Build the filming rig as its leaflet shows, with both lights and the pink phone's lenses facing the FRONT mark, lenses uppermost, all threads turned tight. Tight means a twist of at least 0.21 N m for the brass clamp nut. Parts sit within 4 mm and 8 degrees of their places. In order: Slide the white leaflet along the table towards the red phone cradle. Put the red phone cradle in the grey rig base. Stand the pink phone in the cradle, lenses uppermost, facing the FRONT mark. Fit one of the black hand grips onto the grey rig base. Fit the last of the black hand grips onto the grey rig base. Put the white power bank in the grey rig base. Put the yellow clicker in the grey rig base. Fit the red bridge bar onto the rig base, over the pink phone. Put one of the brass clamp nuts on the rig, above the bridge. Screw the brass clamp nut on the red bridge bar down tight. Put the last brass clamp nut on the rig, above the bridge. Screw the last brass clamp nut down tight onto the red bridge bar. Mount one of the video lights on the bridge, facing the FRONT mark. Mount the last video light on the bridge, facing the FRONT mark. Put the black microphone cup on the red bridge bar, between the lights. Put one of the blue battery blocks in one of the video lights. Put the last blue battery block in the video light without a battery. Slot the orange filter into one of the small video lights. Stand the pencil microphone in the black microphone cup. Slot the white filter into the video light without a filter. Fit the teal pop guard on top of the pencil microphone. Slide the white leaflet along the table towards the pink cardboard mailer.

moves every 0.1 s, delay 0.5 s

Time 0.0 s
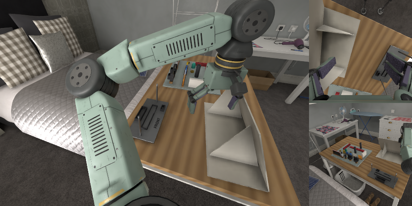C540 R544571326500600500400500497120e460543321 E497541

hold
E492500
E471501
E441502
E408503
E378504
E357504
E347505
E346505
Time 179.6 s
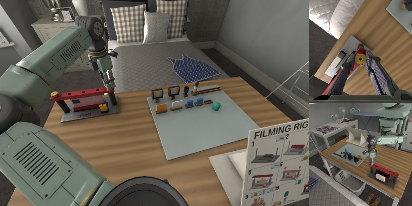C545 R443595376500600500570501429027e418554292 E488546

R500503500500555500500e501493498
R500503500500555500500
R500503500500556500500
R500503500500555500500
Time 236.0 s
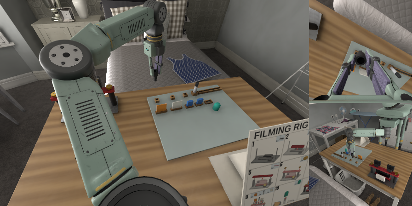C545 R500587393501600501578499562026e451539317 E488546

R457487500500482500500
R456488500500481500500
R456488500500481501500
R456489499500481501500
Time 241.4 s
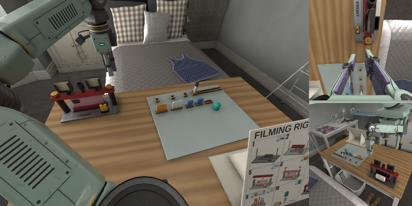C545 R456572370499600501479499598024e425535288 E488546

R553520501e519503524
R552521501e521504524
R552521501e524504525
R553521501e527504526
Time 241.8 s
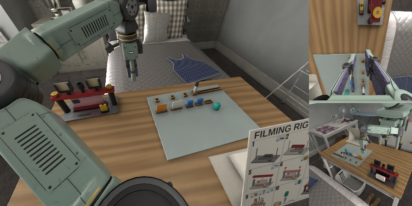C545 R479579370499600501478499598024e429538297 E488546

R553521501500499500500e528505525
R552521501e530507525
R549522501500499499500
R545522501
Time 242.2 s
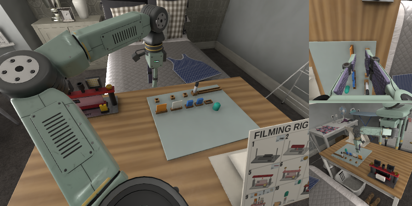C545 R501588370499600500477500597024e437540307 E488546

R542522501
R539523501
R533525501
R520517501
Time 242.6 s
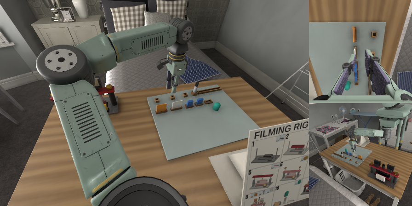C545 R523597370499600500476500597024e450542318 E488546

hold
R500500500
hold
R500501500
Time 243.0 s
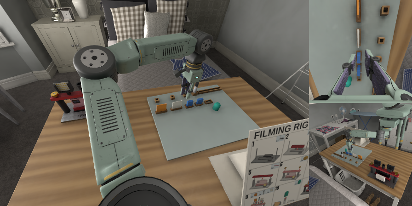C545 R539606370500600500476500597024e463546326 E488546

R500506500500501500500
R500511500
R501514500
R501513500
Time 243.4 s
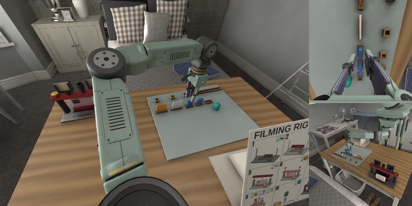C545 R547611370500600500476500597024e467548328 E488546

R500508499
hold
hold
R500500500501500500476
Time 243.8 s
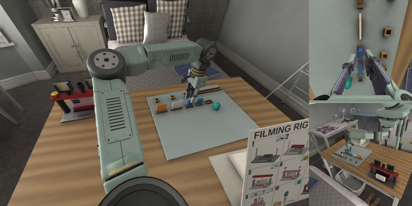C545 R547614370500600500477500597024e467549329 E488546

hold
hold
hold
hold
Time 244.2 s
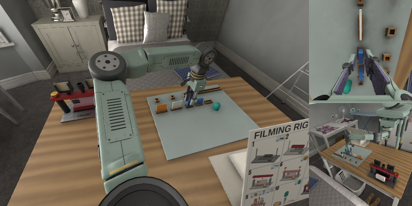C545 R547617370500600500477500597024e466550329 E488546

hold
hold
hold
hold
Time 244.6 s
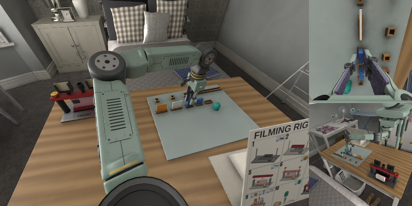C545 R547617370500600501477499597014e466550329 E488546

hold
R500486501
R498471501
R491457500
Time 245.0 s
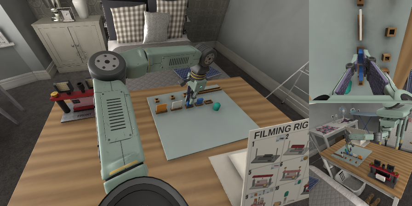C545 R547617370500600501477499597011e466550329 E488546

R483453499
R472454499e482484485
R464459499
R458466500
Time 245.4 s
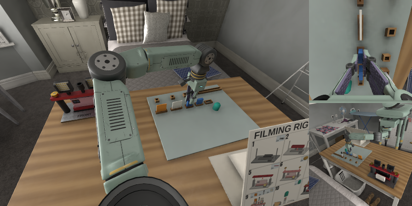C545 R547616370500600501477499597011e466549329 E488546

R454470500499500500500
R451474499
R450477499499501500500
R449480499
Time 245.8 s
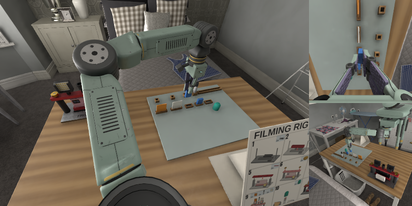C545 R540596370500600501477499597011e462541324 E488546

R446482499
R447484499e476501480
R447486500
R446487500499500501500
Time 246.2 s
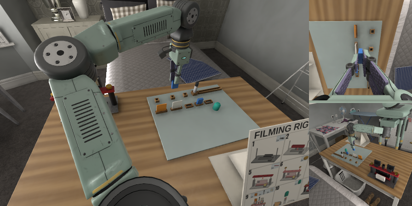C545 R520583370501600501477500597011e450536315 E488546

R446488499499501501500
R445488499
R445490499
R446491499
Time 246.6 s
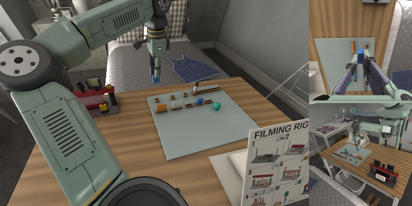C545 R498575370501600500478500597011e438535305 E488546

R444491499
R445491499e491505490
R444492499499501500500
R445493500
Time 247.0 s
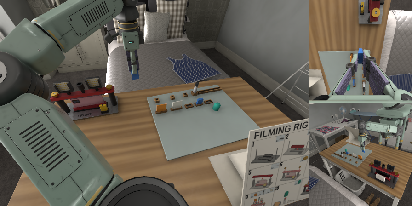C545 R475570370501600500478501598011e430536297 E488546

R444493500
R445495499
R445496499
R447499500
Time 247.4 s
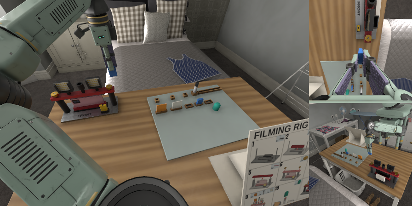C545 R451565370501600499478501598011e425537291 E488546

R451501500
R454505500
R458510500
R468522501
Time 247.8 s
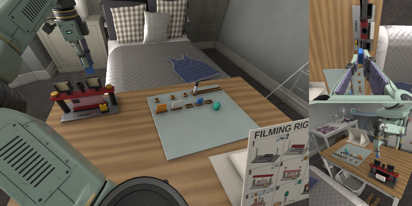C545 R431563370502600498479502598011e424538289 E488546

R480531501
R491524501
R498509501
hold
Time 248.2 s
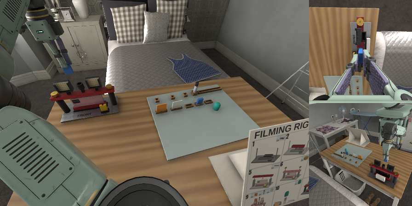C545 R409562370502600498479502598011e425539291 E488546

hold
R500504500
R500508499
R500509499
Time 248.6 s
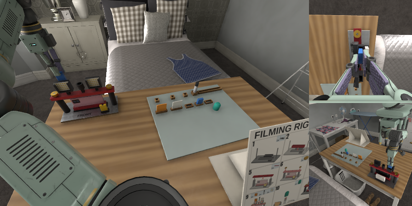C545 R397573370501600498479502598011e422544291 E488546

R500506500
R500503500
R500501500
hold
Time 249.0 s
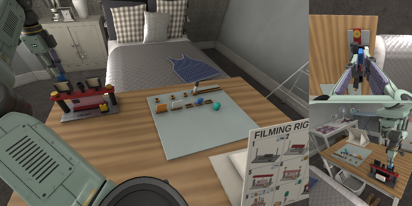C545 R397573370501600499479502598011e422544291 E488546

hold
R500502500
R500503500
R500504500501500501500
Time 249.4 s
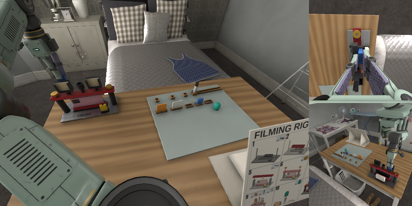C545 R397576370501600499479502598011e420545289 E488546

R500504500501500501510
R500503500500500500509
hold
hold
hold
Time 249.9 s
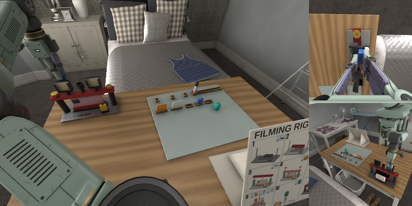C545 R397577370501600499479501598011e420546289 E488546

hold
R505488500
R514478500
R531478501
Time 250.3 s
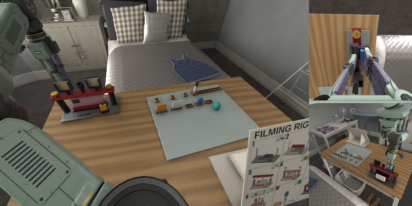C545 R397578370500600499479501598020e419546288 E488546

R545485502500501501504
R547494502500504500500
R543499501500508500500
R537502501500513499500
R531502501500517499500
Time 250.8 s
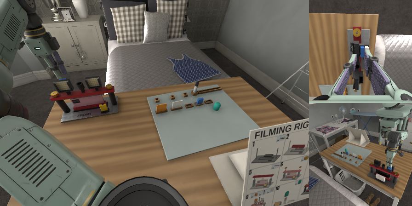C545 R399574370500600499479501598020e421544289 E488546

R527503501500519499500
R526503501500519500500e499506505
R527504501500519500500
R527504501500519499500
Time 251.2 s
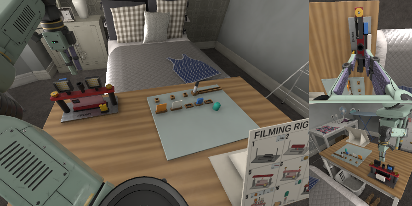C545 R418570371499600500485500599024e421541287 E488546

R527505501500519499500
R527504502500520500500
R527504501500519500500
R527505501499519499500
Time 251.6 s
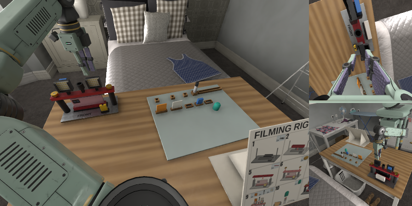C545 R430571371499600500512500599024e420543287 E488546

R526505501499519499500
R526505501500519500500
R527505501501519500500e505495504
R527505501500520500500e506492504
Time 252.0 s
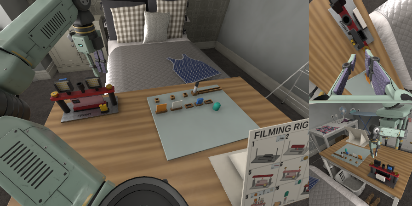C545 R442573371499600500539500592024e421544290 E488546

R526505501500519500500e506497507
R527506502500519499500
R527506502500519499500
R526505501500519500500
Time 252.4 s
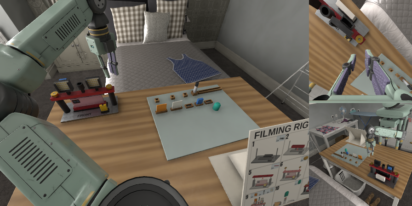C545 R453575371499600500563501577024e422546293 E488546

R527506500500520500500
R526506501500519499500
R526506501500519499500
R526506501500519500500
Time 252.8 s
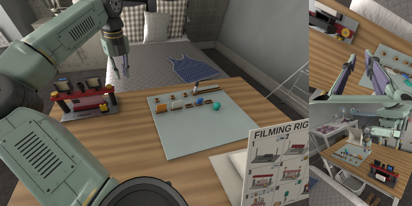C545 R463577372499600500581501559024e425544296 E488546

R527506501500519500500
R527507501500519500500
R526507501500519500500
R527507501500519500500
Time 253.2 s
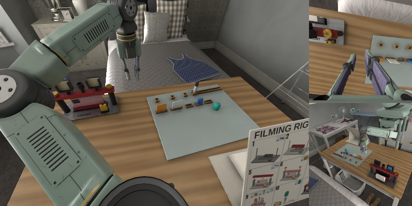C545 R476580372500600500595500530024e428546301 E488546

R527506501500519499500e511495509
R526506501500519499500e512492508
R526506501500519500500
R526507501500519500500
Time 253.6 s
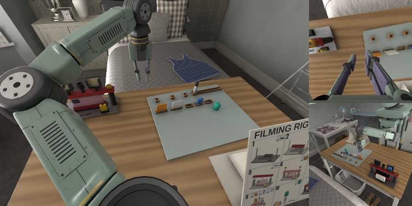C545 R487582372500600500600500503024e432548306 E488546

R526507501500519499500
R526507501500519499500
R527507501500520500500
R526507501500519500500
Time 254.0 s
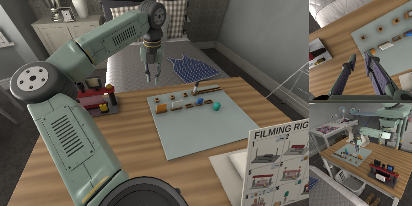C545 R499585372500600500597500475024e437547311 E488546

R526507501500518500500
R526507501500519499500
R526508501500519499500
R526508501501520500500
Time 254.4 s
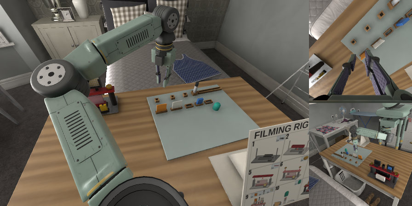C545 R510588373500600500585500448024e443549317 E488546

R526508501501519500500
R526508501500519500500
R526509501500519500500
R527509501500518500500
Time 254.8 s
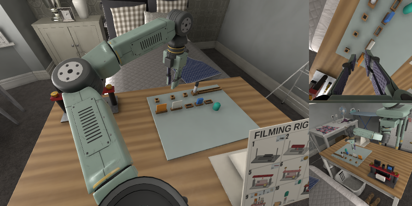C545 R520591373500600500571500429024e450551322 E488546

R529510501500514499500
R533512501500509499500
R538516502
R539520502500501500500
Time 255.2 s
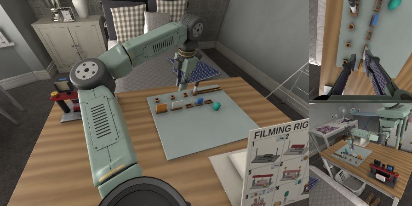C545 R532595373500600500544500410024e457554327 E488546

R537525501
R530527501
R518519501501500500500
hold
